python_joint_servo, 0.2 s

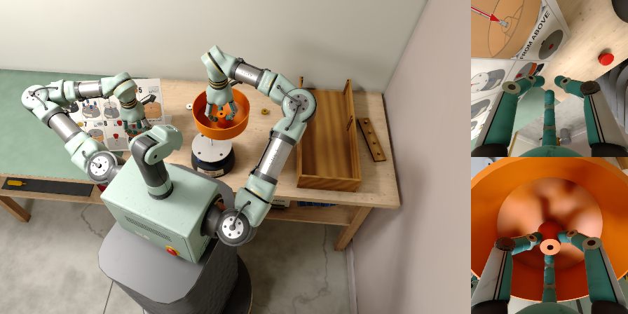R joints 119 11 -89 96 -99 114 16, 407 20 285, 0 -1 -100, -84 -55 0, 29, tips 0 -21 146, 20 11 146, -20 12 146. L joints 111 76 -100 137 -117 115 -63, 314 341 140, 0 0 -100, 8 -100 0, 20, tips 0 18 147, 15 -9 147, -15 -9 146. Torso joints 344. Base. Camera -301 -392 1238, 50 25 -83, 43 -90 -2
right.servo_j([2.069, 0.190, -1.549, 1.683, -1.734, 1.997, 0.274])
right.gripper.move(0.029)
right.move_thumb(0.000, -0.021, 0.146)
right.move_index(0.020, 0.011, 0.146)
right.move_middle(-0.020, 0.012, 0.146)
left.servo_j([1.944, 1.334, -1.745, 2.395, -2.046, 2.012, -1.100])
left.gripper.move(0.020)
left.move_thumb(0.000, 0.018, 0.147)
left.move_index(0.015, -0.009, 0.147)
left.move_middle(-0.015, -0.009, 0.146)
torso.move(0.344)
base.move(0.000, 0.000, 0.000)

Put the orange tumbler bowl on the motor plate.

right.servo_j([2.064, 0.109, -1.524, 1.655, -1.727, 1.985, 0.340])
right.gripper.move(0.014)
right.move_thumb(0.000, -0.001, 0.135)
right.move_index(-0.007, -0.004, 0.129)
right.move_middle(0.006, -0.003, 0.130)
left.servo_j([1.944, 1.332, -1.744, 2.397, -2.045, 2.012, -1.096])
